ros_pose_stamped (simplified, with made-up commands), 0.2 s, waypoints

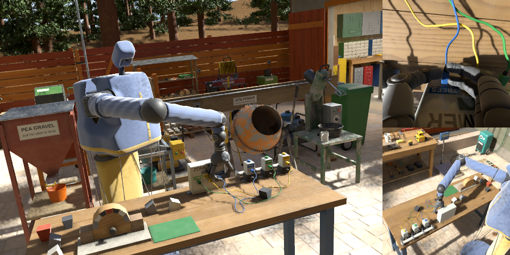R 675 117 71, -7 3 -100, -52 -86 1, 7, tips 0 -18 159, 15 8 160, -15 14 160. Base. Camera 1750 -1280 852, -65 72 -25, 75 65 -9
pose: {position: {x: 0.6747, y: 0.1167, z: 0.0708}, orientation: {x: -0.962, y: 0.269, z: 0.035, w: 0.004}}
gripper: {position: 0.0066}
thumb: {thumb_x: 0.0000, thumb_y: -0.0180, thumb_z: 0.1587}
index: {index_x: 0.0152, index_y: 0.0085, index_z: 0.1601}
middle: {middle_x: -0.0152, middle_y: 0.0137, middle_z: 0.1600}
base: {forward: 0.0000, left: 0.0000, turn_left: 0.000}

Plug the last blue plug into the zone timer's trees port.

pose: {position: {x: 0.6673, y: 0.1219, z: 0.0697}, orientation: {x: -0.963, y: 0.266, z: 0.036, w: 0.004}}
gripper: {position: 0.0000}
thumb: {thumb_x: 0.0000, thumb_y: 0.0030, thumb_z: 0.1453}
index: {index_x: 0.0152, index_y: -0.0083, index_z: 0.1500}
middle: {middle_x: -0.0152, middle_y: -0.0040, middle_z: 0.1506}
base: {forward: 0.0001, left: 0.0000, turn_left: 0.000}
